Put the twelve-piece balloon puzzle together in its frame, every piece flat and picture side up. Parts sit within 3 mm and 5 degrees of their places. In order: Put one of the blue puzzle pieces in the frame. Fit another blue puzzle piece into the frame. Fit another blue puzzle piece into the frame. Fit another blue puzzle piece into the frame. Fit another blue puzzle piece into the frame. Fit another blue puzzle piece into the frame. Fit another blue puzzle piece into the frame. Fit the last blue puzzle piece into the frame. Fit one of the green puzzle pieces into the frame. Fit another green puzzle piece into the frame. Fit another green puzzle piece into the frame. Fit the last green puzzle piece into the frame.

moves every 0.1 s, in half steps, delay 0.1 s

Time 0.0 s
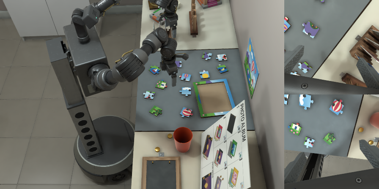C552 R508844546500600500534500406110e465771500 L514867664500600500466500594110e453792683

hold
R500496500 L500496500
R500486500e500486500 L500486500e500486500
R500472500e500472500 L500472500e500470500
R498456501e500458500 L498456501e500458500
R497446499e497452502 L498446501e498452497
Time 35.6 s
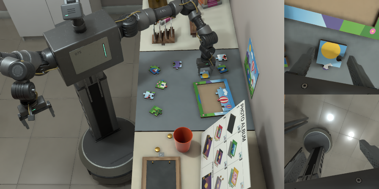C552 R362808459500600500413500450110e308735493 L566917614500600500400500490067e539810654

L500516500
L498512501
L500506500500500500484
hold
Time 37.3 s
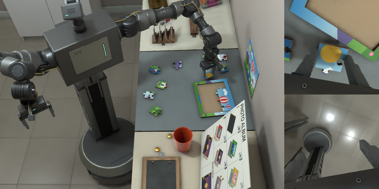C552 R362808459500600500413500450110e308735493 L572913608500600500412500453055e542810649

Re498500501 L544490455500412500500e522496441
L544494455502412499500
L545496457502414499500
L542500459502416499500
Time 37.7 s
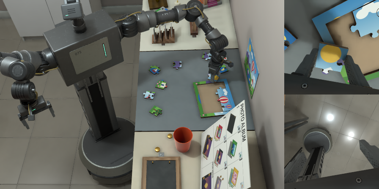C552 R362808459500600500413500450110e308735493 L581911600500600500452500412055e546809638

L537504465500428500500
L528508471499442498500
L519514482499464498500
L509518492500480500500
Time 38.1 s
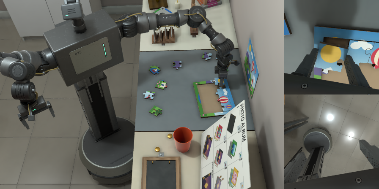C552 R362808459500600500413500450110e308735493 L588911592500600500500500400055e548811628

L503516498500492500500
L502512499
L500508500
L500506500
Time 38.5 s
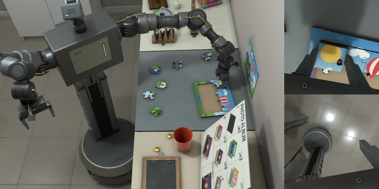C552 R362808459500600500413500450110e308735493 L589915591500600500509500400055e549813625

hold
hold
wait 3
L497500499500498500500
L497502499
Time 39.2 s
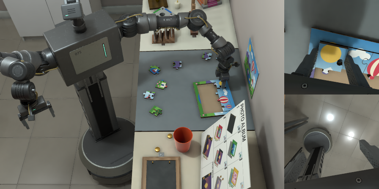C552 R362808459500600500413500450110e308735493 L589915591500600500509500400055e549814624

L497504499
L500506500
L500508500
L500508500
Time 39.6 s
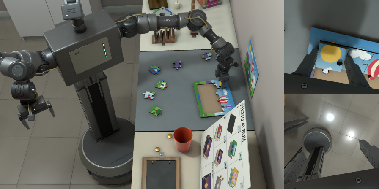C552 R362808459500600500413500450110e308735493 L589916591500600500510500401055e549814624

L500506500
L500504500
hold
hold
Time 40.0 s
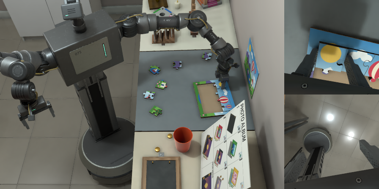C552 R362808459500600500413500450110e308735493 L589918591500600500510500401055e549815624

hold
L500500500500500500510
L500500500500500500506
hold
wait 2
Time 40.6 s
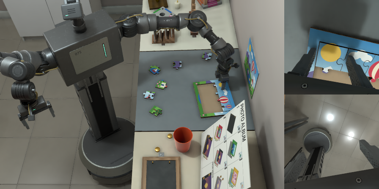C552 R362808459500600500413500450110e308735493 L589918591500600500510500401061e549815624

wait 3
L498494501
L498488501
L501484504498496501500
L504482512500490500506
